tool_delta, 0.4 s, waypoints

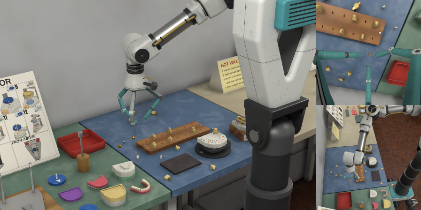R -80 811 1598, 1 100 0, -94 1 -34, 43, tips 0 -29 170, 24 13 169, -24 14 169. Base. Camera 869, 0 42 91, 100 1 0

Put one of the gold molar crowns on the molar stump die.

R490513501500500505479t500512498i491495499m510494499 B500500500
